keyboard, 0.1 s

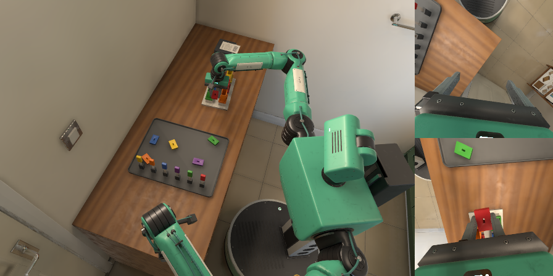R 103 1076 967, -1 100 -2, -98 0 18, 31. L -84 959 225, 0 100 0, 11 0 -99, 110. Base. Camera 2052, 5 84 55, 100 -6 0

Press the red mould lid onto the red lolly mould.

R> d10 r1 w21 x31
